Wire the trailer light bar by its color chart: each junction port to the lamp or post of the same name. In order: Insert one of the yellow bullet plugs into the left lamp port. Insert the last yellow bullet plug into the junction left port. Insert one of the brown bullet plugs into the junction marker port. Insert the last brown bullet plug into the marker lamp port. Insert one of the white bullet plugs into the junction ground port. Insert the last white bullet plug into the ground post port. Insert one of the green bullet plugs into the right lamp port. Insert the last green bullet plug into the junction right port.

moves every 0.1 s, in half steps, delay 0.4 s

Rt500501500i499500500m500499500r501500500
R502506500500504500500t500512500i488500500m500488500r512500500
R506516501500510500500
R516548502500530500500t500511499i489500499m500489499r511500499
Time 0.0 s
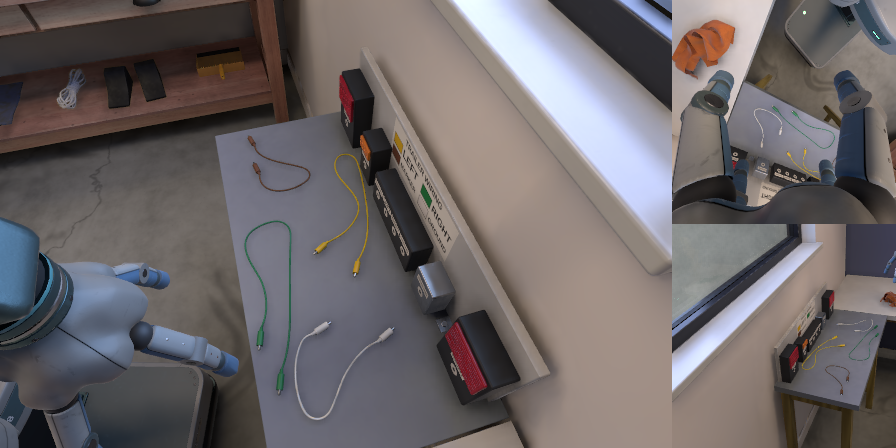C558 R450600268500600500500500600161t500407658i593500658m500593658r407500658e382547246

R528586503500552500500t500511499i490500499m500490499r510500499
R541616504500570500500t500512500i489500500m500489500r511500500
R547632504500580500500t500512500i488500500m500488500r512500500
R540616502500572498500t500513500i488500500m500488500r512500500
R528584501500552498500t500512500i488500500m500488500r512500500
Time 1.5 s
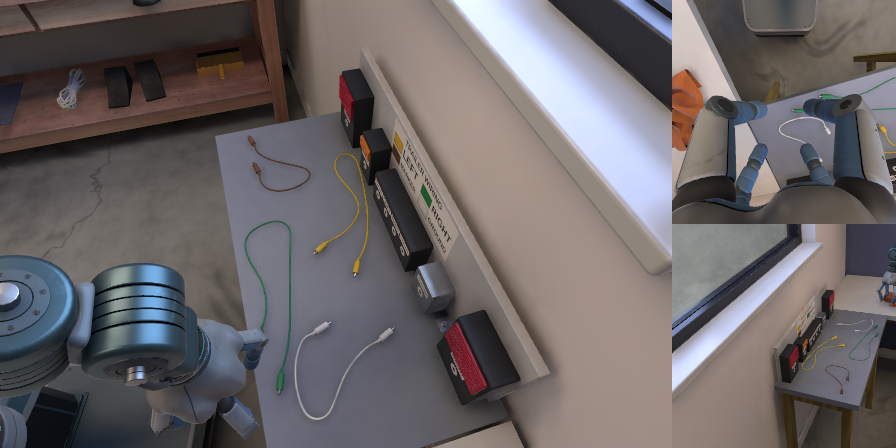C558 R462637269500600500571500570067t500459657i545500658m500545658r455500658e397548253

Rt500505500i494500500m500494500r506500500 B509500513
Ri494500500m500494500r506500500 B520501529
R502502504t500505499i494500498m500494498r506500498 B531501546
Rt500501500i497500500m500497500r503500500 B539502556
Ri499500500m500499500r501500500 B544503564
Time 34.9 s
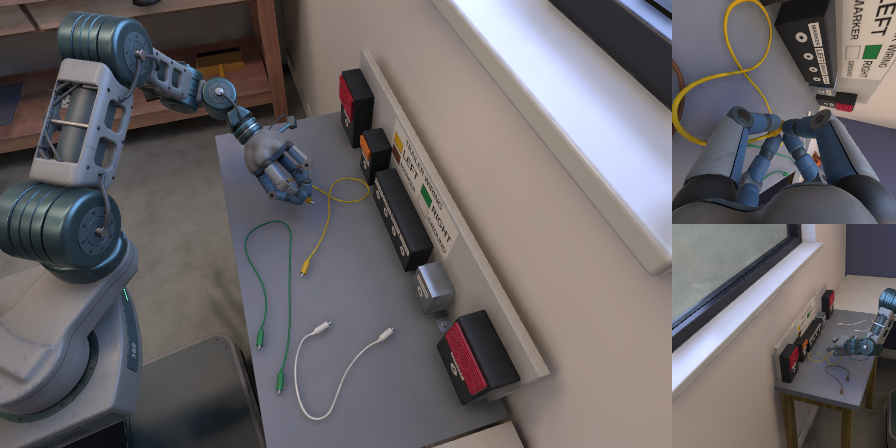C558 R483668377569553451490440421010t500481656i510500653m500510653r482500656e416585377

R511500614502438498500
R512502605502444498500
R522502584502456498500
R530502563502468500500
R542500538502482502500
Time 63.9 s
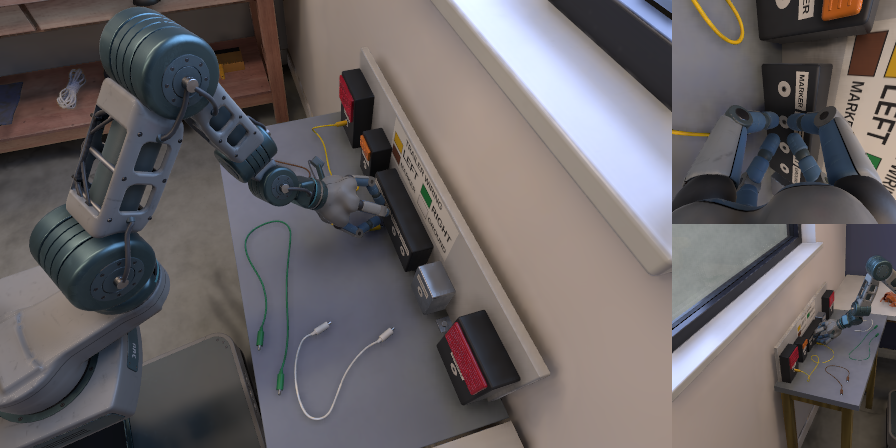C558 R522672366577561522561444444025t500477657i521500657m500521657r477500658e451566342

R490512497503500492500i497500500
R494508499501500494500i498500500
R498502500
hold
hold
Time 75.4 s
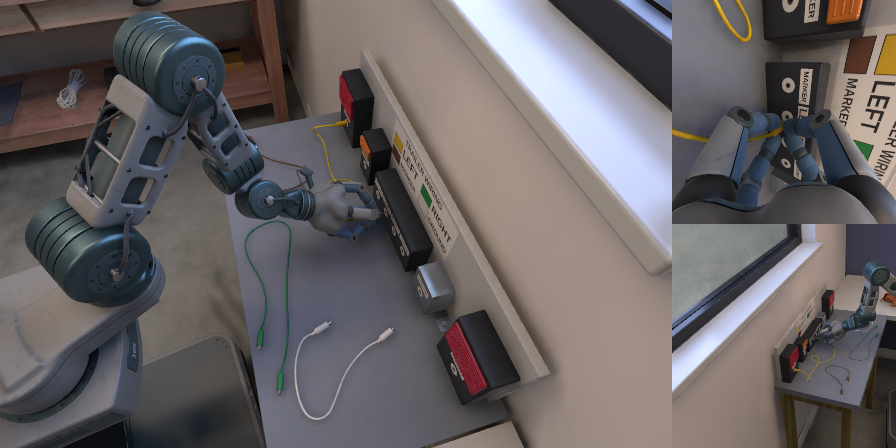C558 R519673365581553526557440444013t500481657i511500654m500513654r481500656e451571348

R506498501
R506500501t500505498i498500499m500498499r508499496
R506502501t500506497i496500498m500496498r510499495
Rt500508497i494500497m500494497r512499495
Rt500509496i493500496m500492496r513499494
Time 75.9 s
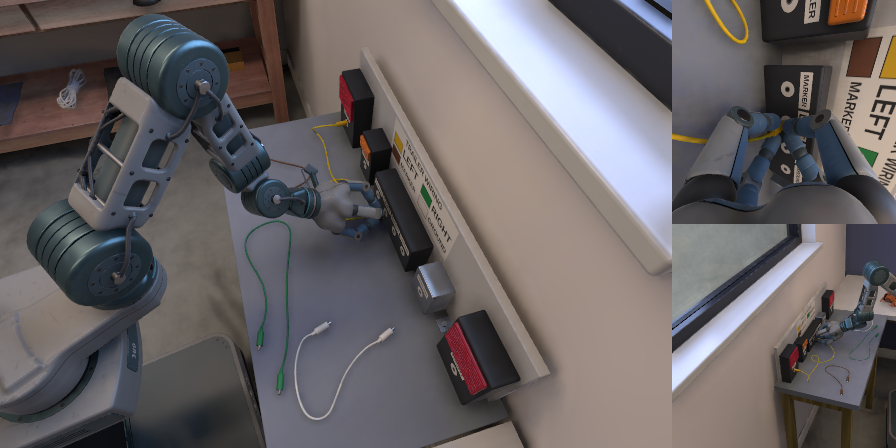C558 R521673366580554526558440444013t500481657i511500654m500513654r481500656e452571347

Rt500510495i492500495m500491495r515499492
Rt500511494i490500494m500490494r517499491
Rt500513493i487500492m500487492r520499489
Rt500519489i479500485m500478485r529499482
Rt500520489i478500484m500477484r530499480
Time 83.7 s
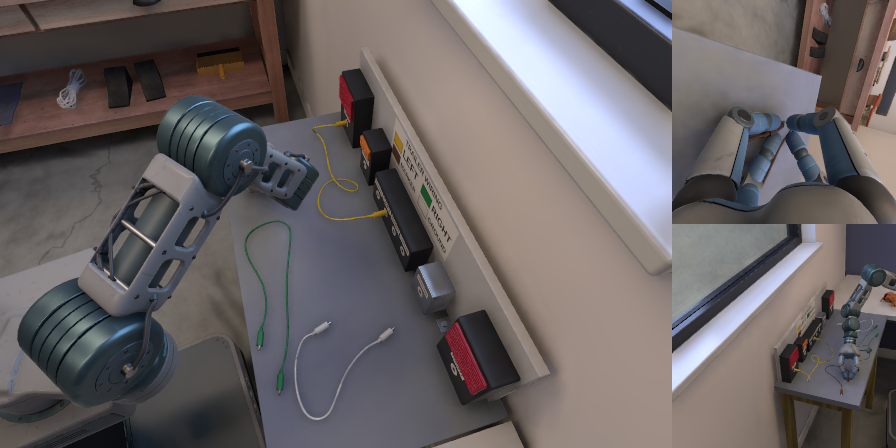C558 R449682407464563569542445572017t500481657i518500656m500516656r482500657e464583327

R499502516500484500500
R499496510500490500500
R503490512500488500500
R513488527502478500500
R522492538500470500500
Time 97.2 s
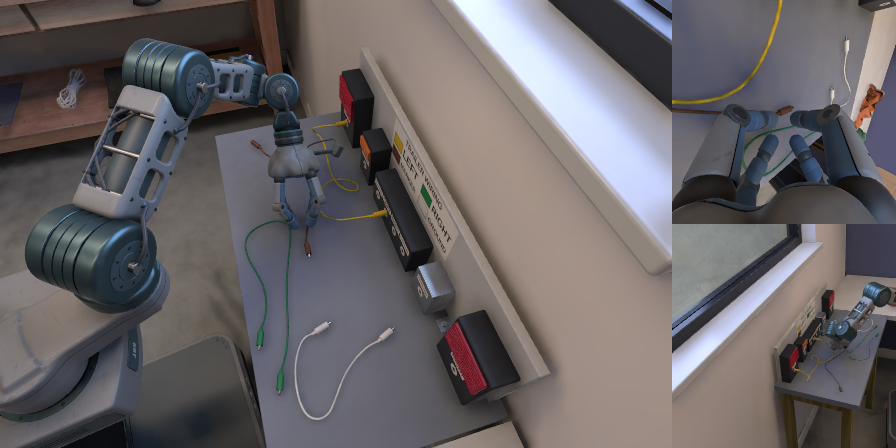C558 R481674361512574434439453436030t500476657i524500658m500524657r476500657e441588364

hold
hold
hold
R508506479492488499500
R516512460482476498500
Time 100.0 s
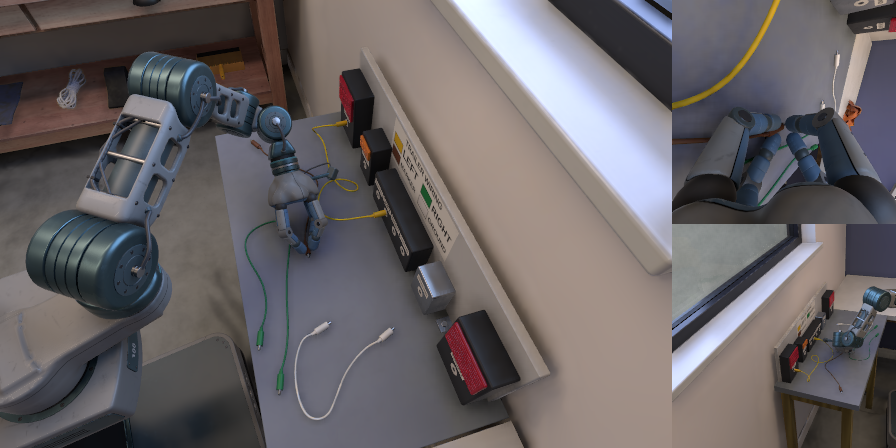C558 R484682350525563427447445435017t500482657i516500656m500518656r481500656e440594365

R492502463500518502500
R494502476500512500500
R495494488
R495488494
R489488495i501500500
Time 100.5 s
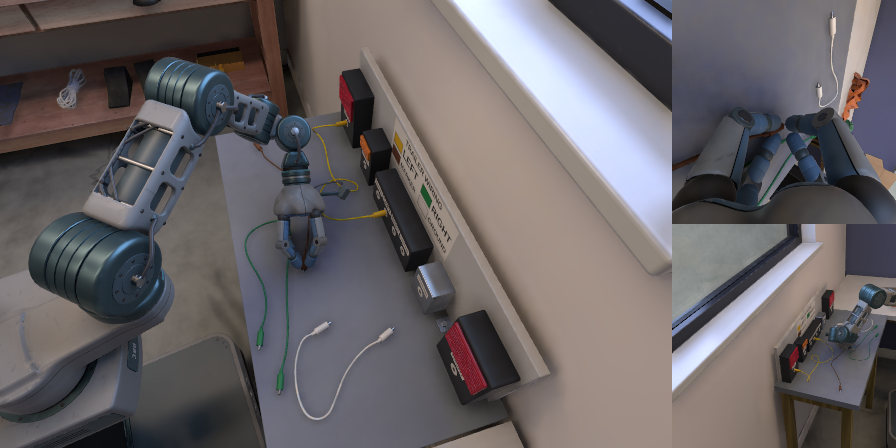C558 R483682340507563423434445449017t500482657i516500656m500518656r481500656e448593360

R481492494500502500500
R471496493
R467498491500502500500e488484481
R473502492
R486504495500502502500
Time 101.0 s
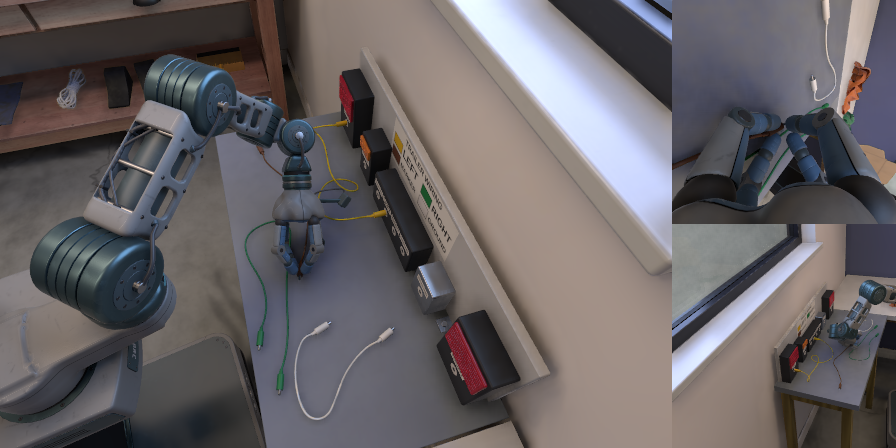C558 R481680336503563422431445453018t500481657i516500656m500518656r481500657e449590357

R494506501
R500506500
R502504498
hold
R500502500
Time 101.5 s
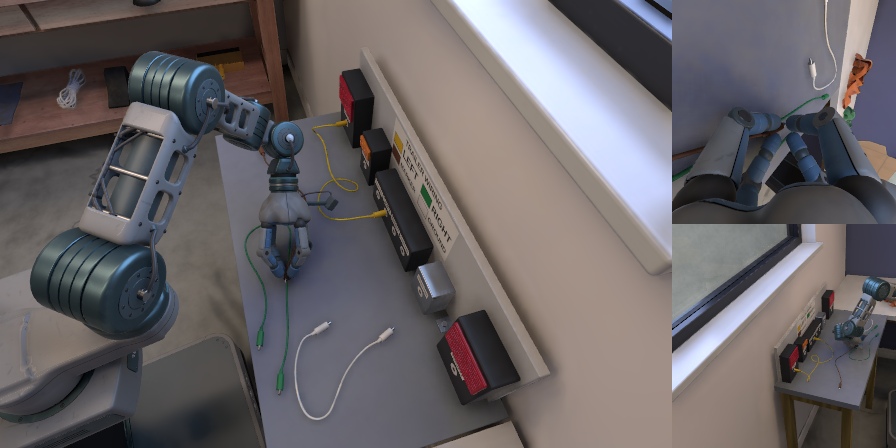C558 R475680334502563422430445454018t500481657i517500656m500518656r481500657e446587354

hold
Rr502500500
R502500502498502498500t500501500r501500500
R502498502494504499500t500499500i501500500m500501500r499500500
R502500504490506501500t500497500i504500500m500504500r497500499
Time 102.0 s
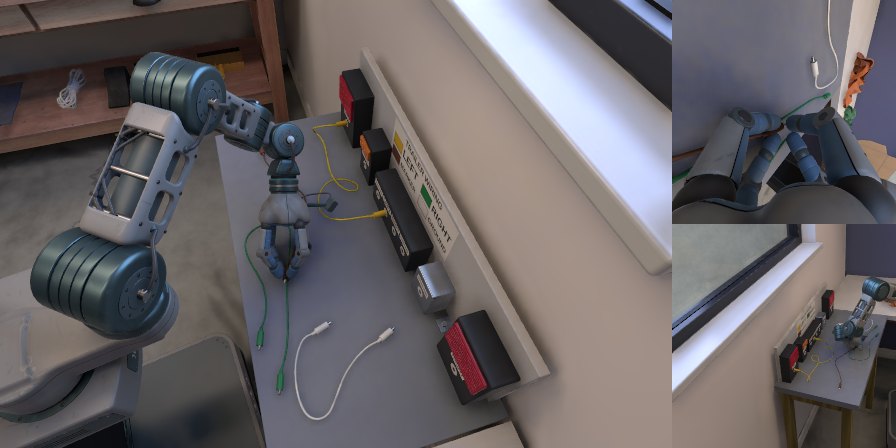C558 R474681334502563422431445454018t500481657i517500656m500518656r481500656e447587354

R501504506490508501500t500496500r497500499
R501506506492508499500
R500504502494506501500
R500502500496504500500
R500502500
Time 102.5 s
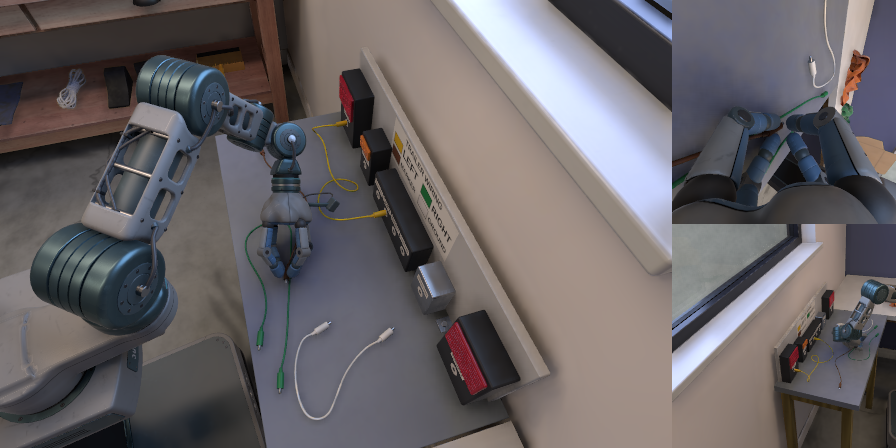C558 R475681335499560420429443458020t500480657i518500656m500519656r479500657e447591358

Rt500497501r498500501
hold
Rt500503501i499500502m500498501r501500502
R500502500502498500500
R500504500504496500500t500504500i498500501m500498501r502500501
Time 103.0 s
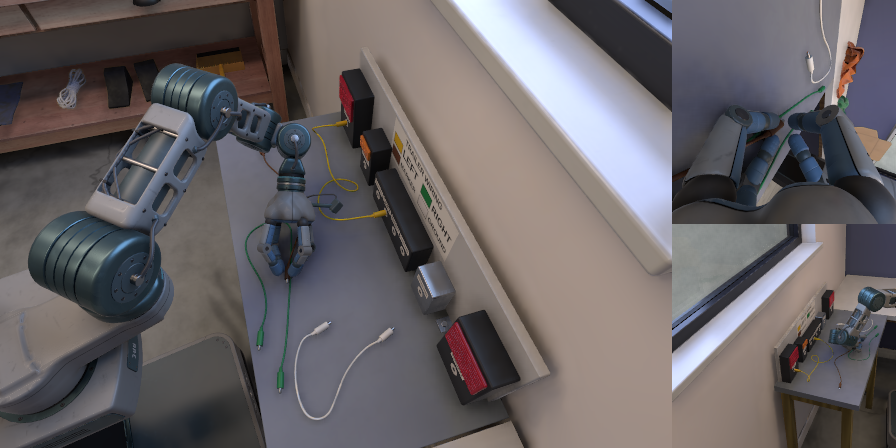C558 R475681336495556417427441465024t500479657i521500656m500522656r478500656e448597362

Rt500501499i500500499m500501500r499500500
Rt500503499i496500499m500497499r503500499
R502504500
Rt500503499i497500499
R502500498
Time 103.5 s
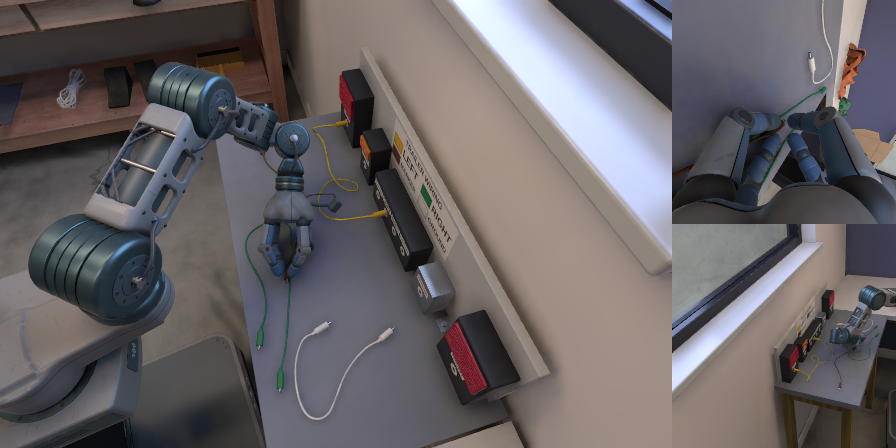C558 R475682336497557418427442463020t500481658i520500657m500520657r480500657e447595361

R502496498
R504494498500498500500
R506494497500496500500t500503499
R506496499500496500500
R504500502
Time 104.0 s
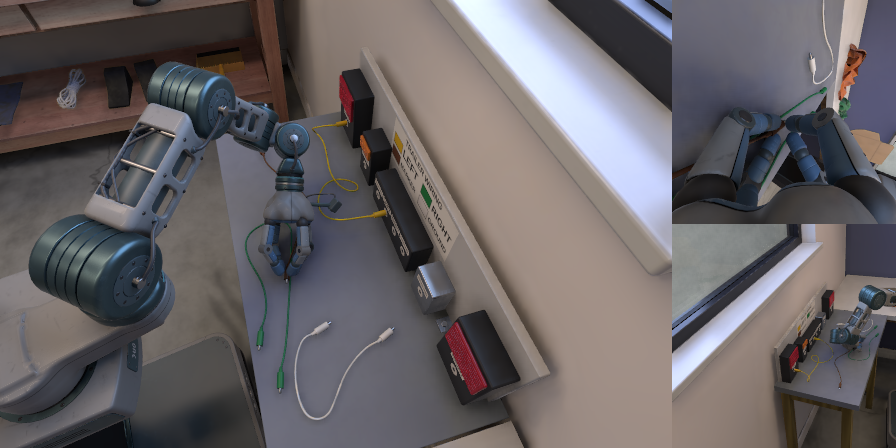C558 R475682336497557418428442462017t500481657i516500656m500517656r480500657e447595361

R502500502500498500500
R500500500
hold
hold
Rt500502499r503500499
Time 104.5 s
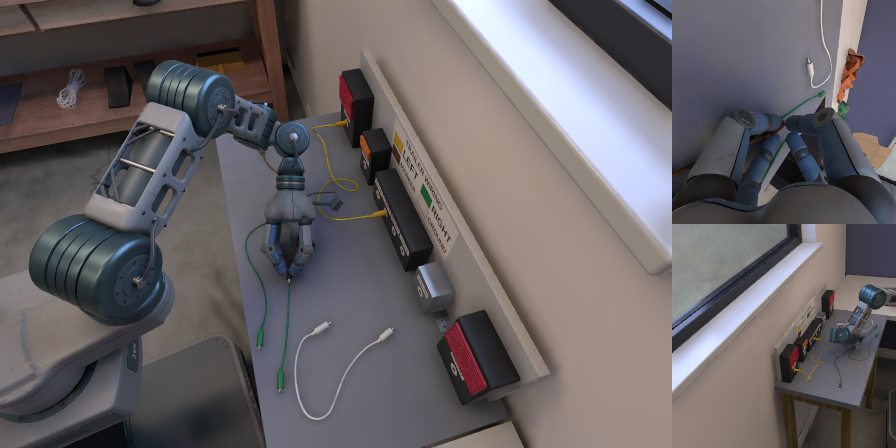C558 R476681336498557418429442461017t500482657i516500656m500517656r480500657e447594361

Rt500501500r501500500
Rt500499500i501500500m500501500r499500500
Rt500497500i504500500m500504500r497500500
Rt500495499i505500500r496500499
Rt500496500
Rt500497500m500502500r498500500
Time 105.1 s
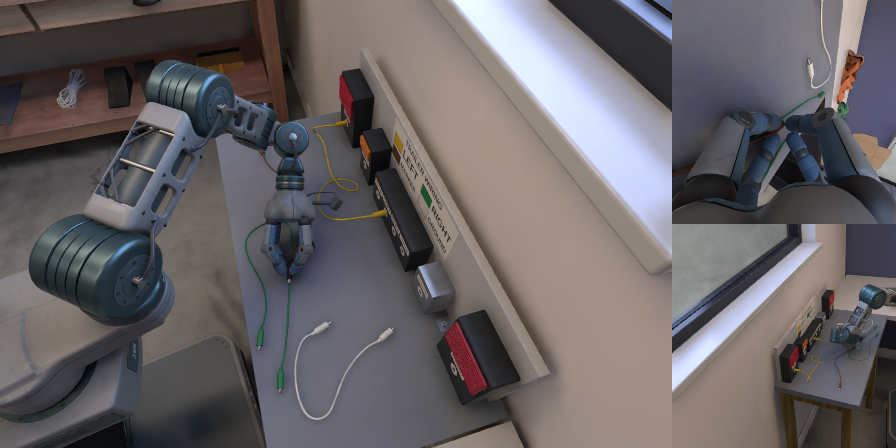C558 R476681336499557418429442460017t500482658i516500656m500517656r479500658e447594361

Ri502500500r500500501
hold
R500502500498498500500i501500501r501500500
R500504500
R500504500498496500500
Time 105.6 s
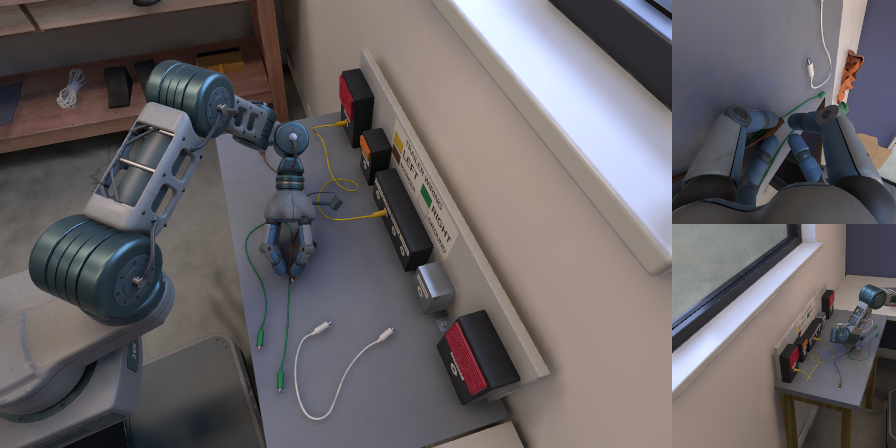C558 R476681336499557418429442460026t500476657i521500656m500521656r475500657e447594361

R500506500498496500500r499500500
hold
Rt500498501
Rt500497501r497500501
hold
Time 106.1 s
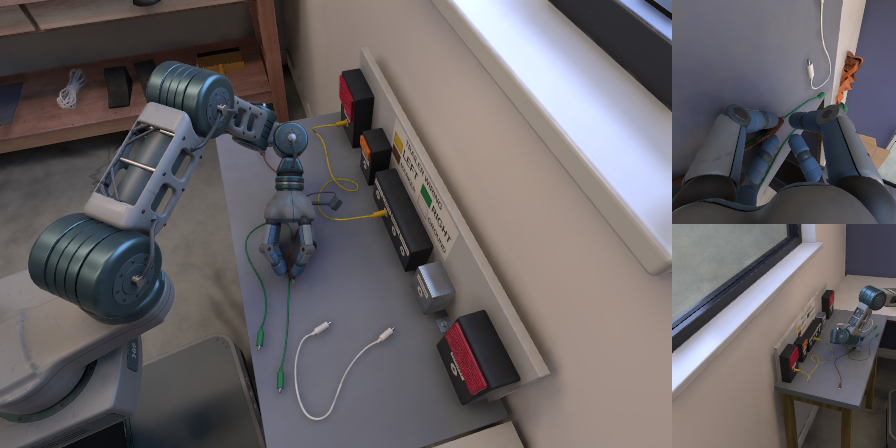C558 R476681336500556417429442460026t500477657i522500657m500522656r477500657e447595362

R500504500500498500500t500502501i497500501m500498501r502500501
R500504500500492500500t500503501r503500501
R500504498500488500500t500498501i496500501m500497501r500500501
R500504498500486500500i495500500m500496500r497500500
R500504498500488502500m500496500
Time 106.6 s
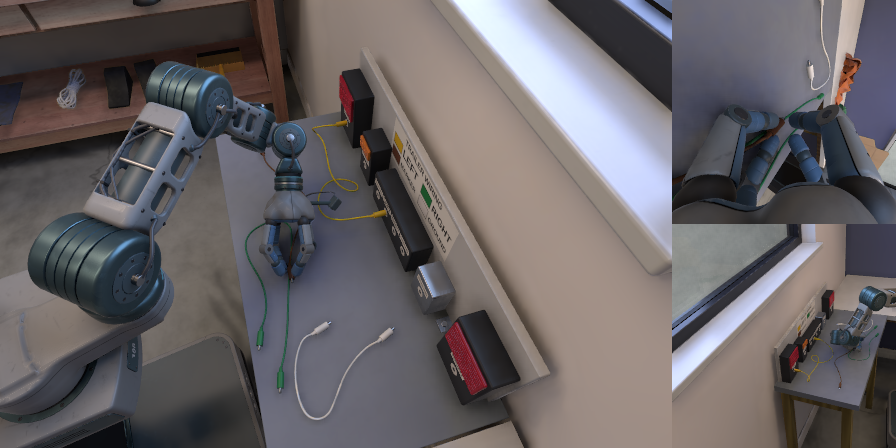C558 R476681336501556417430442460025t500478657i522500657m500522656r478500657e446596362

R500504500t500502500i496500498m500497499r504500499
Rt500507497i490500494m500491495r511500496
R500504500500498500500t500511495i484500490m500485491r518500492
R500502500t500511494i485500491m500485491r518500491
R500496500i490500494m500490494
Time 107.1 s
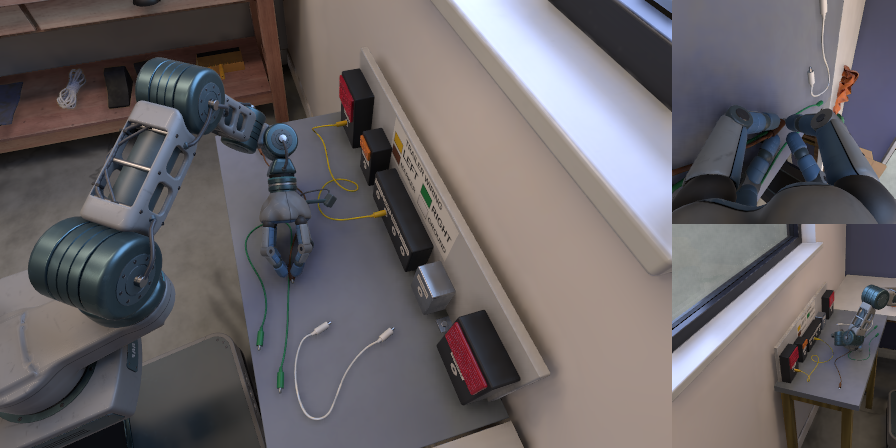C558 R476682335509556418434442453019t500479657i516500657m500517657r479500656e444594361

R500490502500498500500t500508496i494500496m500493496r514500493
R505478508498488500500t500504499i499500500m500499500r508500497
R511466515498476500500t500503499i501500500m500501500r506500497
R521458528498458500500
R528456538498440498500t500505498i499500499m500498499r508500497
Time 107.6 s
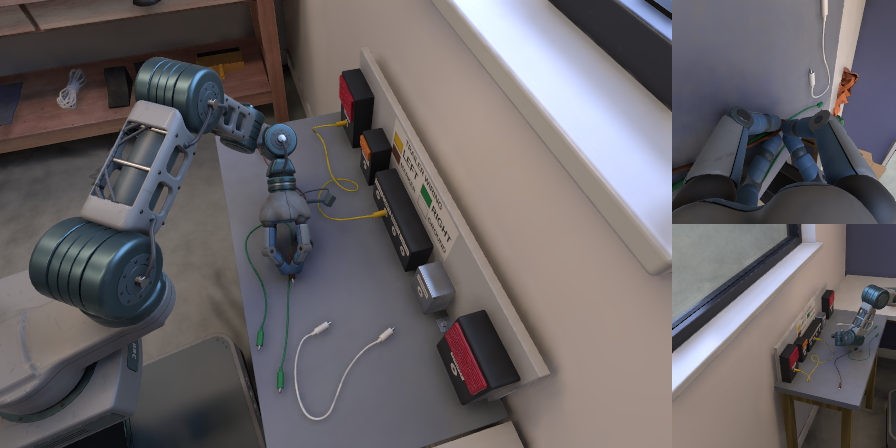C558 R476681336510556418434442452010t500482656i509500653m500511653r482500656e443593361

R535462547498426498500t500506497i496500498m500496498r510500496
R539470551498418498500t500508497i494500498m500494497r512500495
R543482552498414496500t500509496i493500496m500492496r513500493
R543492552498414496500t500510495i492500495m500491495r515500492
R543498552498414496500t500511494i490500494m500490494r517500491
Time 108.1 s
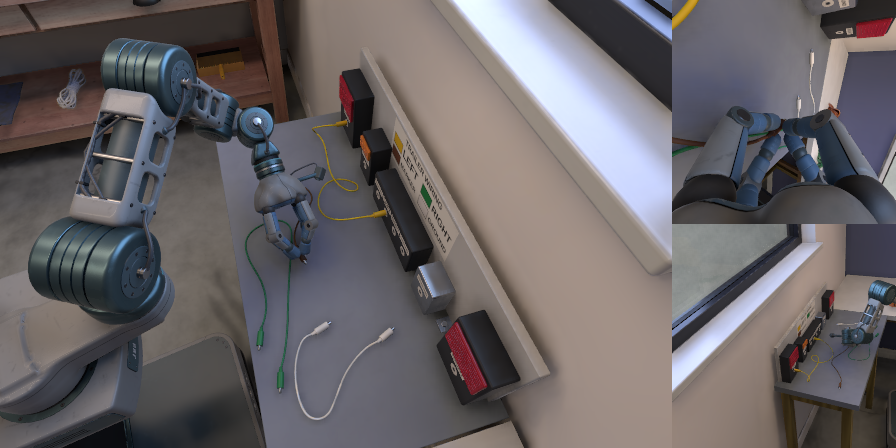C558 R482672343540555426456441432013t500481657i511500653m500513654r481500656e435586362

R545500550500414496500m500490494
R542502546500418498500t500510495
R540502542500424498500
R542502538502440498500
R545502530502458500500
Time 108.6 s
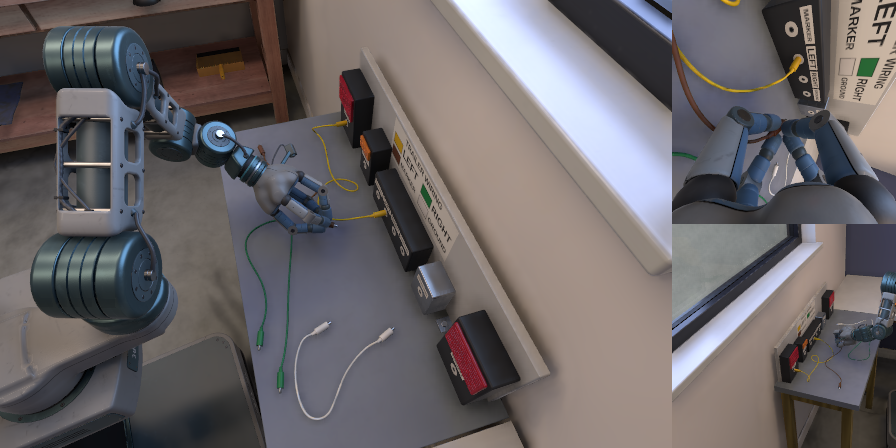C558 R495668359582552476515439422011t500482656i509500653m500511653r482500656e426576354

R548502522502476500500
R550500515502490500500
R541500510
R529500505500498500500
R514500503t500508496i494500496m500493496r514500493
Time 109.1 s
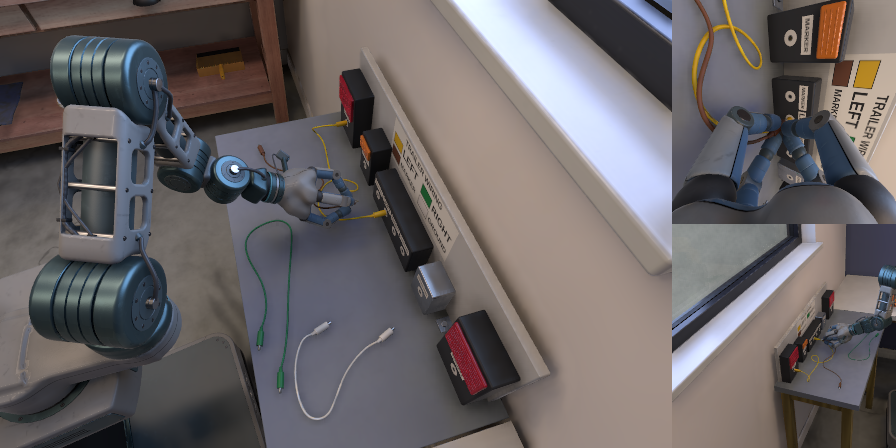C558 R507668370584550522552439441011t500482656i508500653m500511653r482500656e434573343

Rt500504498i499500500m500499499r508500496
R500500500t500503499i501500501m500500501r506500498
hold
Rm500499500
Rt500505498
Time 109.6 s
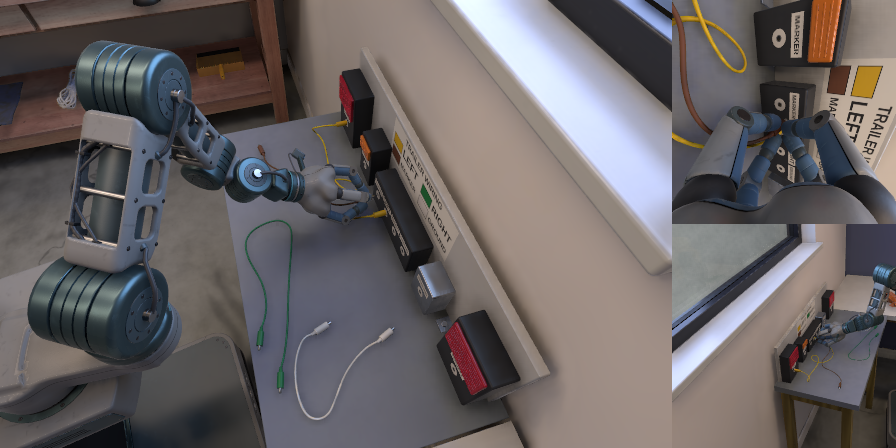C558 R515668372583550525554439442011t500481656i509500653m500511653r482500656e441574341

hold
hold
R501508508500506502500
R502518518500512502500
R502522524500514502500
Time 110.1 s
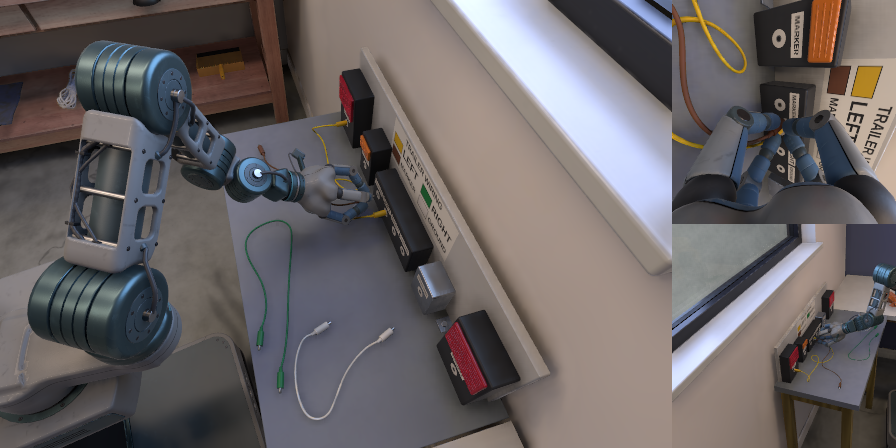C558 R515668372583550525554439442014t500480657i510500654m500513655r481500657e441574341

R504520522500514502500
R507512515500510502500
R511506509
R511504505
R510500503
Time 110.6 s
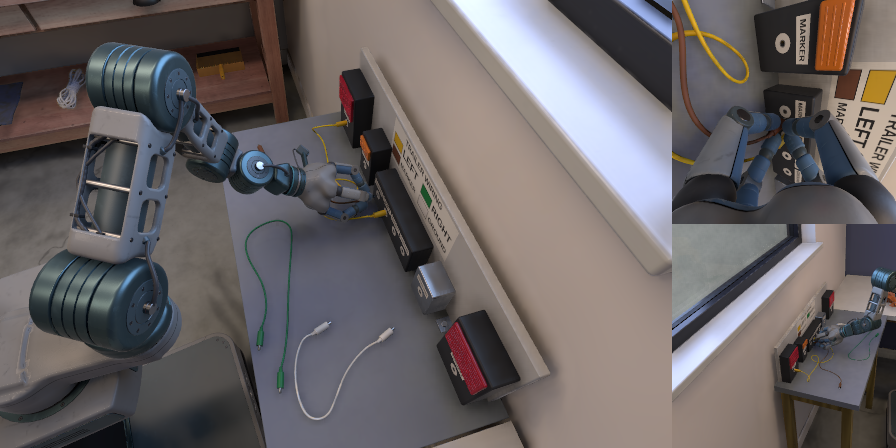C558 R515672376584551518550439438014t500480657i510500654m500513655r481500657e441577345

R506498503
R506498501
R506500501i498500499m500497498r508499496
R506500501t500506497i496500498m500496497r510499495
R506500501t500508497i494500497m500494497r512499494
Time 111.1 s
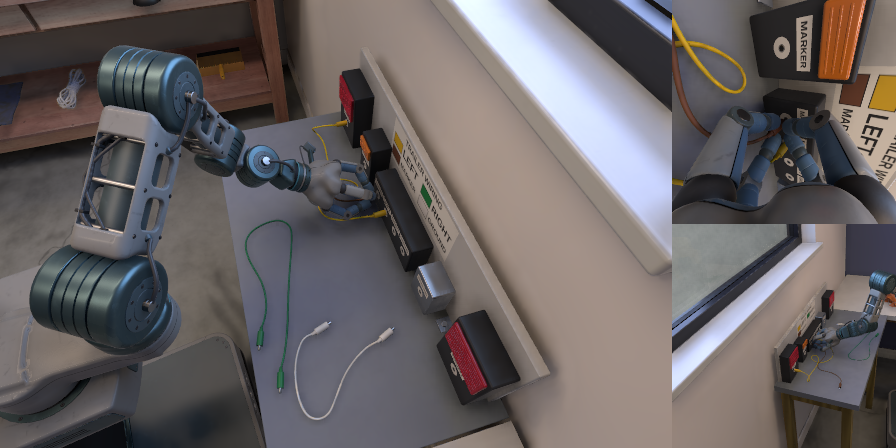C558 R517674378584552515548440437014t500480657i510500654m500513655r481500657e442580348

Rt500509496i493500496m500492496r513499493
Rt500510495i492500495m500491495r515499492
Rt500511495i490500494m500489494r516499491
Rt500513494i487500492m500486492r520499489
Rt500520489i479500484m500478484r529499481
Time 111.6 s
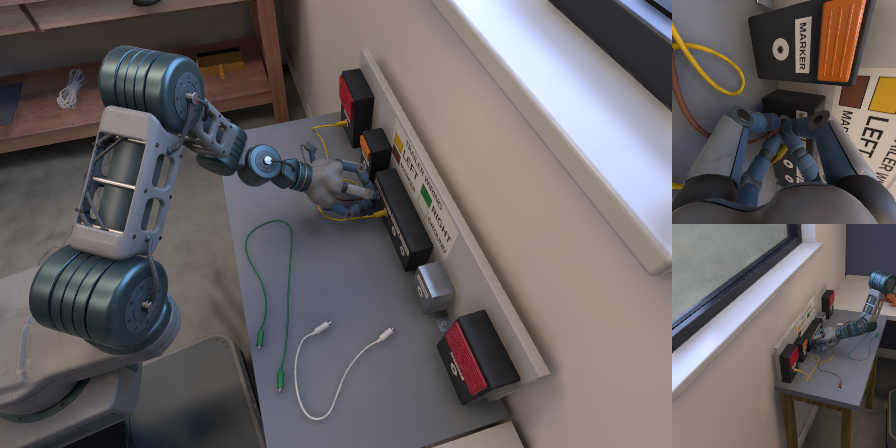C558 R518674378584552515549440437012t500481656i509500654m500512654r482500656e443580348

R504500498t500520488i478500483m500477483r530499480
Rt500520488r529499480
R506500499i479500485r529499481
R508500499r529499481
R510498501r529499481
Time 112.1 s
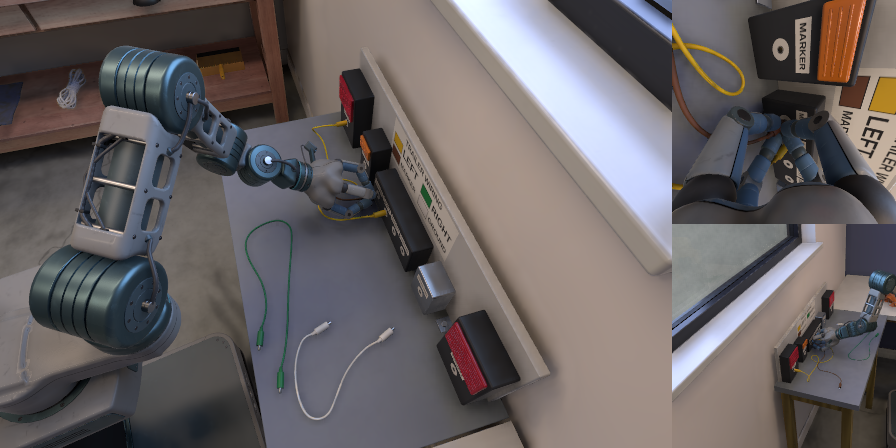C558 R518674378584552515549440437010t500482656i507500652m500510653r483500656e443580347

R512498501r529498481
R512498501t500519489r529498480
R512500501r529498480
R510500499r529498481
Rr529498481
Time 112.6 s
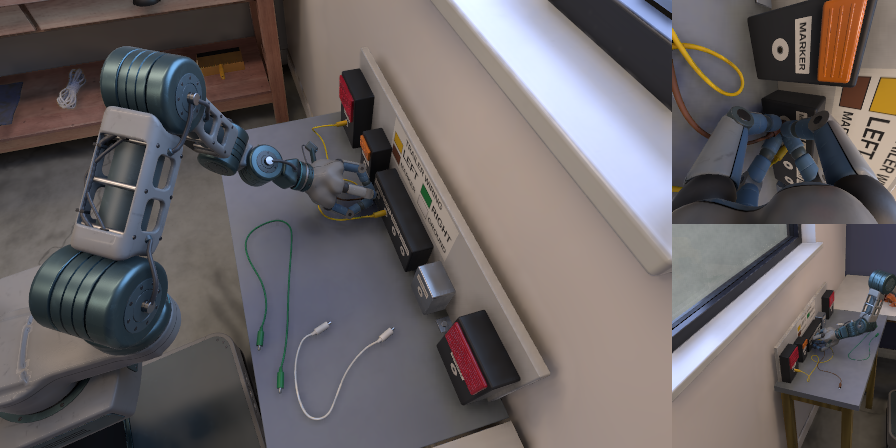C558 R519674379584552515549440437009t500482655i507500652m500510653r484500656e443580347

R506500497r529498481
R504500498500502498500r529498481
Rr529498481
Rr529498481
Rr529498481
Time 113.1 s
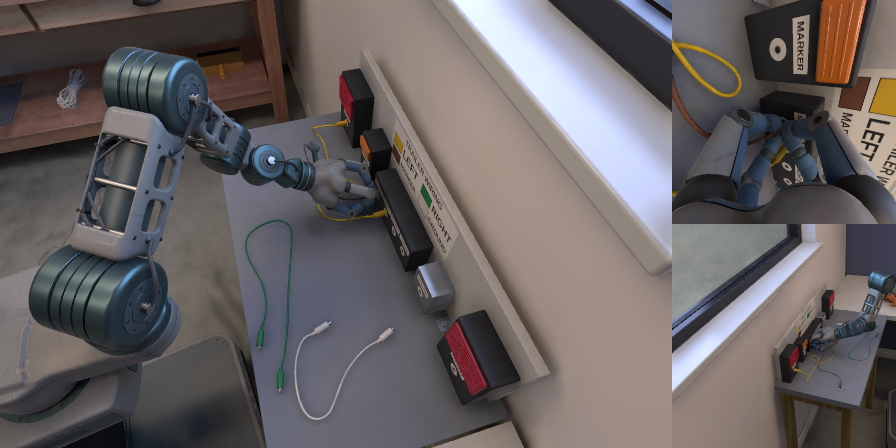C558 R520674379584552515549440437009t500482655i507500652m500510653r484500655e444580347

Rr529498481
Rr529498481e503496508
Rr529498481e502494522
Rr529498481e501492532
Rr529498481e501492530
Rr529498481e502492524
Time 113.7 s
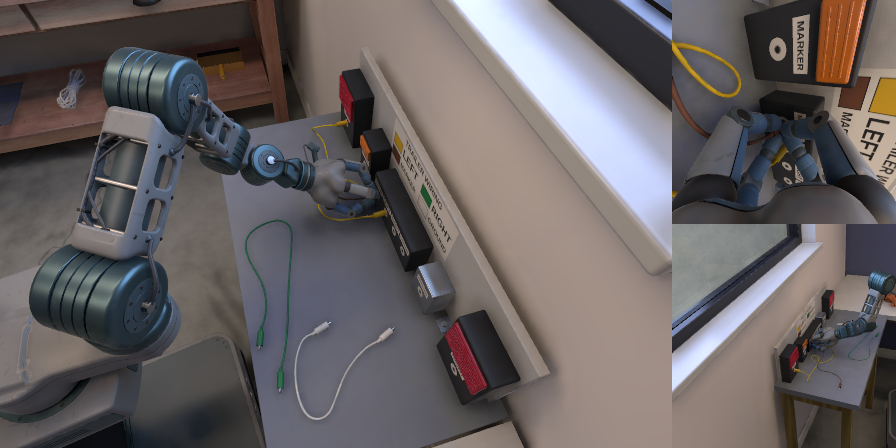C558 R520674379584552515548440437009t500482655i507500652m500510653r484500655e443580348

Rr529498481e502494522
Rr529498481e500496524
Rr529497481
Rr529497481e499496516
Rr529497481
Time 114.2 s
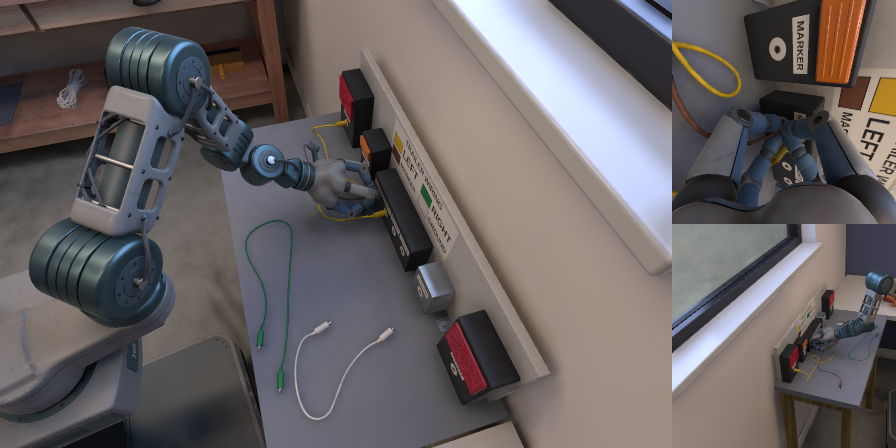C558 R520674379584552515548440437009t500482655i507500652m500510653r484500655e444578354

R504500500t501520489r529497481e497498510
Rt501520489r529497481e495498509
Rt501520489r529497481
Rt501520489r529497481
Rt501520489r529497481e488500501
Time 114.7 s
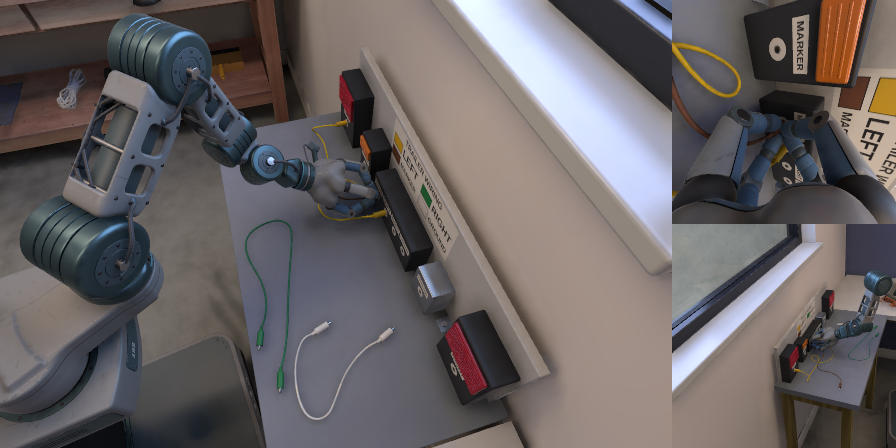C558 R520674379584552515548440437009t500482655i507500652m500510653r484500655e443577358

Rt501520489r529497481
Rt501520489r529497481e485500493
Rt501517490i482500487m500480486r526497483
Rt501518490i480500486m500479485r527497482e485504491
Rt501520489i479500485m500477484r529497481e481506490
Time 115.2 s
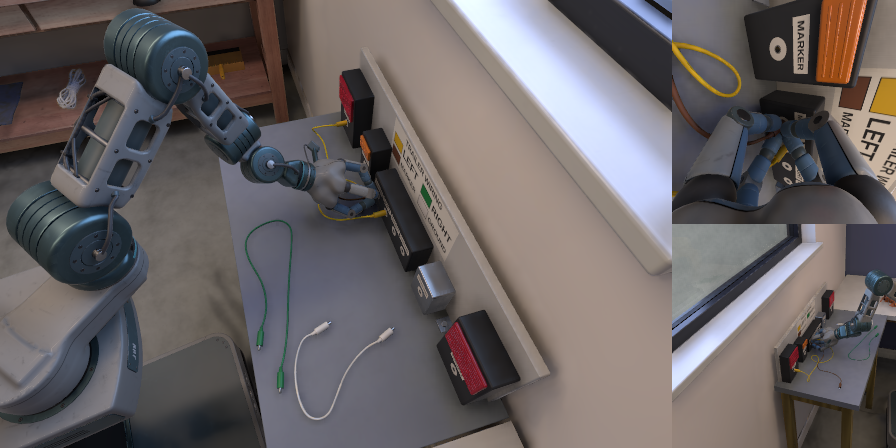C558 R520674379584552515548440436009t500482655i507500652m500510653r484500655e442576360

Rr529497481e481508490
Rr529497481e481508490
Rt501518491i481500486m500479486r526497483e481510490
R502500498t500508496i491500494m500490494r512498493
R500500498t500499500i501500500m500501500r499500500
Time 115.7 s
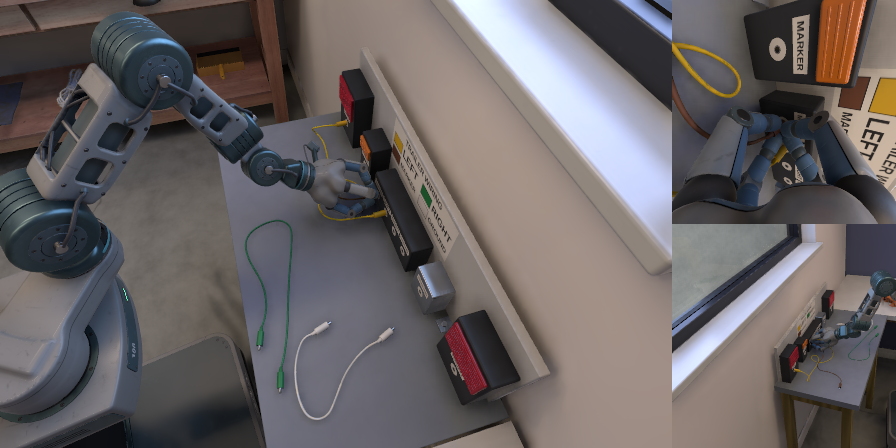C558 R520674379584552515548440437009t500482655i507500652m500510653r484500655e437577358

R500500496t500499500i501500500m500501500r499500500
R498500498
R494492497
R486482495
R474468496500502502500t500502499
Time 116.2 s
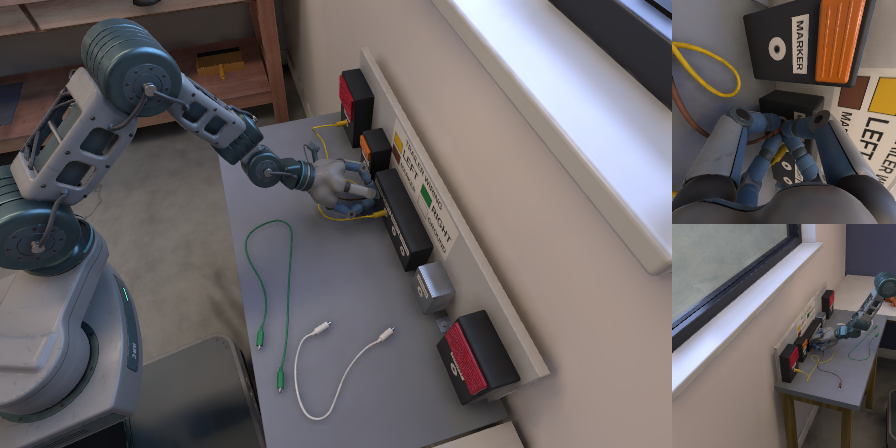C558 R520673379584552515548440436013t500480656i509500653m500512654r482500656e434578356

R464458499498506504500
R449460515497514512500t500500501i507500502m500505502r498500501
R437468532498528522500t500498501i510500503m500507502r497500501
R423478555501542532500t500498501i510500503m500507502r496500501
R410490571502554542500t500498501i507500503m500505502r497500501
